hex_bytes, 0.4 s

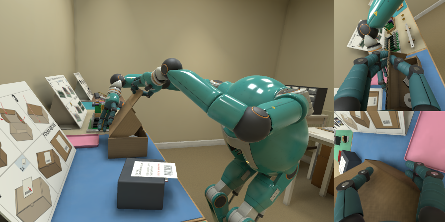R -239 229 731, -2 75 -66, -56 54 62, 72, tips 0 -45 146, 12 43 147, -12 44 147. L -120 84 784, -58 43 70, 73 64 21, 0, tips 0 7 145, 12 -9 146, -12 -7 147. Base. Camera 325, 1 20 98, 100 -7 0

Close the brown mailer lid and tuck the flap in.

79F80682E8008008006D68008008008008008008008008007F28708069D67FDAB9FFF800800800800800800800800800800800800
